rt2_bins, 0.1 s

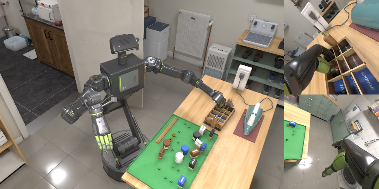R 521 -398 350, 0 0 -100, 99 -16 0, 96, tips 15 -12 123, 21 106 124, 4 106 125, -13 107 122, -28 104 102. L 512 576 39, -7 8 -99, 29 -95 -10, 14, tips 16 -33 124, 24 -61 126, 7 -62 125, -10 -41 64, -22 -40 58. Base. Camera 1223 -668 1256, -63 44 -64, 57 82 0

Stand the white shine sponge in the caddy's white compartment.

0 128 128 128 128 128 128 0 128 128 128 128 128 128 128 128 128 128 128 128 128 128 128 128 127 138 128 128 128 218 128 128 128 128 128 128 128 128 128 128 128 128 128 128 128 128 128 128
